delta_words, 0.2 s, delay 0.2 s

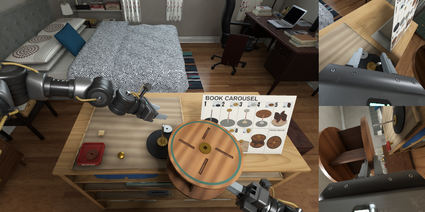R 205 542 176, -83 -1 56, -1 100 1, 12. L 6 520 453, 66 66 35, 49 -3 -87, 54. Camera 736, 0 73 69, 100 0 0

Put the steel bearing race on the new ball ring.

R up 2 tipaway 1 tipleft 1 close 12 L right 18 down 33 away 56 tipnear 6 cw 3 tipleft 1 open 15
